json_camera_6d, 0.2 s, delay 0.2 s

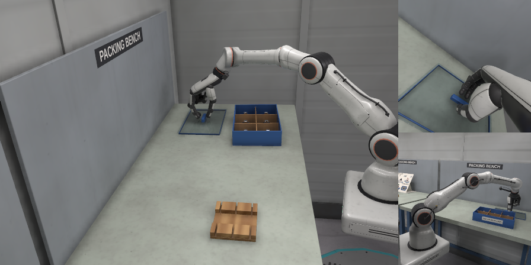R 19 -87 1662, 6 91 41, -98 -2 17, 25, tips 22 43 177, 34 90 178, 9 89 178, -14 57 94, -30 55 84. Base. Camera 655, -6 -91 -42
{"arm": {"position": [0.019, -0.087, 1.662], "rotation": [-0.163, 0.413, -0.896, -0.985, -0.015, 0.172], "gripper": 0.025, "thumb": [0.022, 0.043, 0.177], "index": [0.034, 0.090, 0.178], "middle": [0.009, 0.089, 0.178], "ring": [-0.014, 0.057, 0.094], "little": [-0.030, 0.055, 0.084]}, "base": [0.000, 0.000, 0.000]}

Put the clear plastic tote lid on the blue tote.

{"arm": {"position": [0.020, -0.078, 1.666], "rotation": [-0.162, 0.414, -0.895, -0.985, -0.016, 0.171], "gripper": 0.013, "thumb": [0.022, 0.050, 0.177], "index": [0.034, 0.085, 0.178], "middle": [0.009, 0.084, 0.178], "ring": [-0.014, 0.057, 0.094], "little": [-0.030, 0.055, 0.084]}, "base": [0.000, 0.000, 0.000]}
